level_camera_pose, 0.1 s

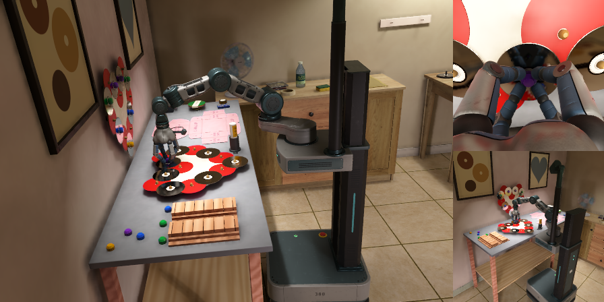R -344 751 1628, -1 100 0, -81 -1 -59, 21, tips 0 -19 157, 20 0 157, 0 20 157, -20 0 157. Base. Camera 793, -4 41 91, 100 9 0
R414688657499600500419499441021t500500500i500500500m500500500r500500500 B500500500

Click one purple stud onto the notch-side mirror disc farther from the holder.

R414692657500600500419500441006t500517491i474501485m500472484r527501484
